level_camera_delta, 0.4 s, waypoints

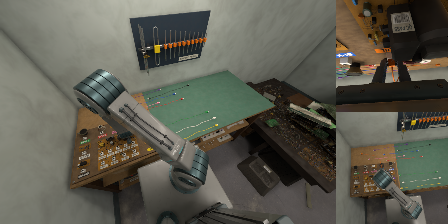R -293 698 441, -28 71 65, -93 -3 -37, 23. Base. Camera 746, 0 78 62, 100 0 0

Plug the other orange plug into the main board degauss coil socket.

R500466489500500500500 B500500500
